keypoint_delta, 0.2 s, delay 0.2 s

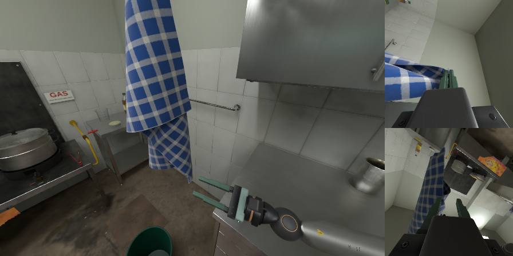R 24 356 272, -89 1 46, -42 39 -82, 37. L -94 -282 353, -18 -17 97, -35 -91 -23, 2. Head -5 28. Camera 1429, 0 47 88, 100 0 0

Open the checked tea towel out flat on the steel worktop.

R481504481525517527507482528 L504499504497505501493496499
